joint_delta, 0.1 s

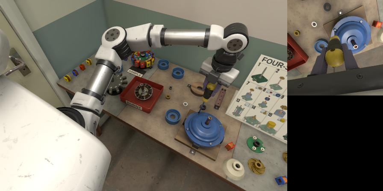R joints -18 109 80 92 70 99 -65, 684 -264 1024, 0 1 -100, -21 -98 -1, 30. Torso joints 574. Base. Camera 199 -266 1499, 54 34 -77, 53 -85 -1

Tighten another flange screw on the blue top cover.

R503476484499519516776490 B500500500
